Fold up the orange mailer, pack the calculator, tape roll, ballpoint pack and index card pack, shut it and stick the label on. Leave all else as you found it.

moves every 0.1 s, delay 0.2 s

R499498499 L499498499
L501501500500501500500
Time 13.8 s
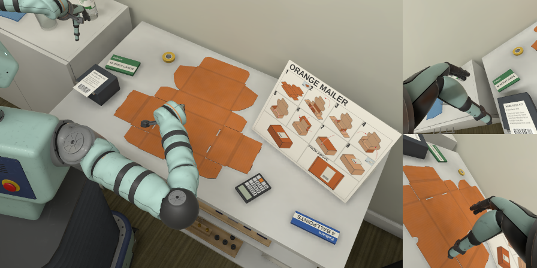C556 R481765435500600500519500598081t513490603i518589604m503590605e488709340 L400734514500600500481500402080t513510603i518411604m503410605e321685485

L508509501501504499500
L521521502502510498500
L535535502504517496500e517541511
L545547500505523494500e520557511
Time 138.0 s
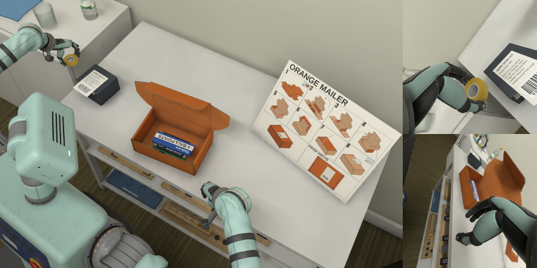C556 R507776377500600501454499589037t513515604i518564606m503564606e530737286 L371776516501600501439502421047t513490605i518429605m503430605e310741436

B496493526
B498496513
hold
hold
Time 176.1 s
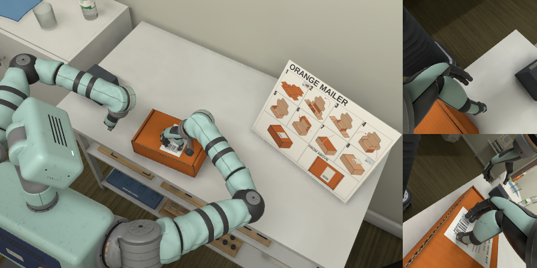C556 R477789431500600501410500543033t513516605i518562606m504562605e531747357 L428779456506570571553437557053t513493605i518428605m503427606e372719453

R517463495500504500500t500490500i500510500m500511500
R541470488500509500500m500506500
R558477483500511501500t500498500i500501500
R563480482500511500500
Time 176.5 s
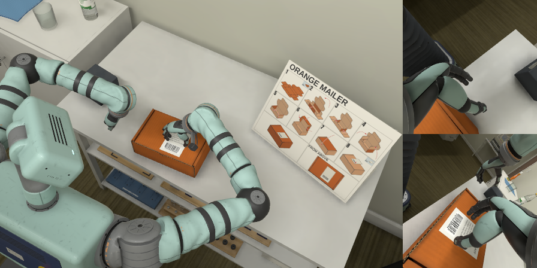C556 R483779429500600500412500547053t513507604i518572605m504572605e533741355 L428779457506570571553437557053t513493605i518428605m503427606e372719453

R559482484499511500500
R552484486499510500500
R537488490500507499500
R515493495
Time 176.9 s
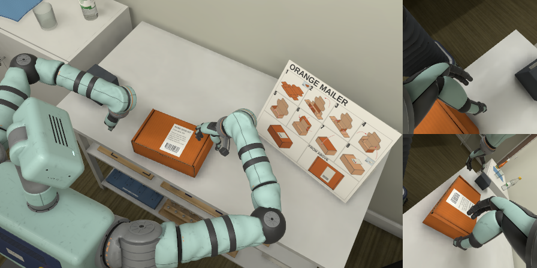C556 R512770421499600501422499563054t513506604i518572605m504572605e541732337 L429779456506570571553437557053t513493605i518428605m503427606e372719453

R502497499499501500500
R499499500
hold
hold
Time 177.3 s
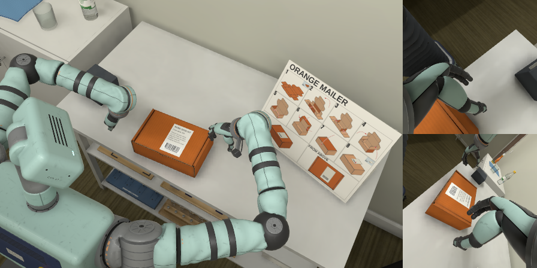C556 R517768420499600500424499565054t513506604i518572605m504572605e541731335 L429779456506570571553437557053t513493605i518428605m503427606e372719453

hold
R498498500 L498498498
hold
hold
hold
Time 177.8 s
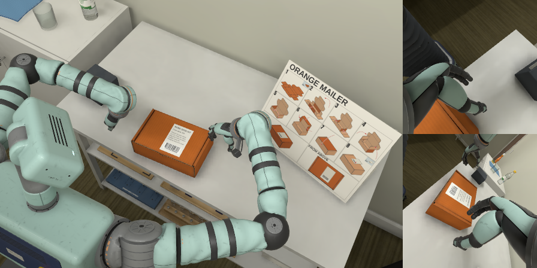C556 R517769420499600500424500565054t513506604i518572605m504572605e541731335 L429779456506570571553437557053t513493605i518428605m503427606e372718453

hold
hold
hold
hold
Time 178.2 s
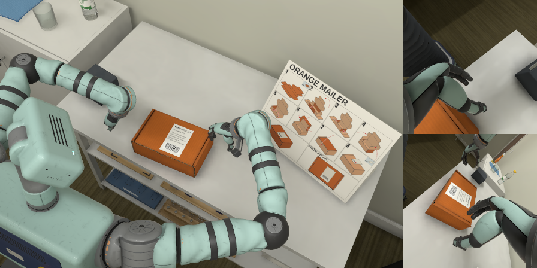C556 R517769421499600500424500565054t513506604i518572605m504572605e541731335 L428779456506570571553437557053t513493605i518428605m503427606e372718453

hold
hold
hold
hold
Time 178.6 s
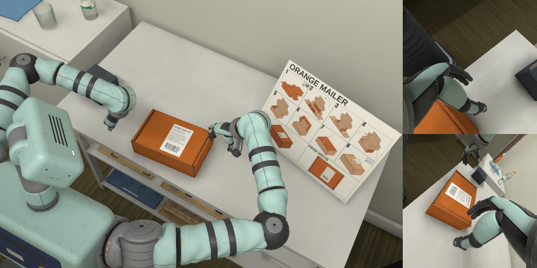C556 R517769420499600500424500565054t513506604i518572605m504572605e541731335 L428779456506570571553437557053t513493605i518428605m503427606e372718453

done
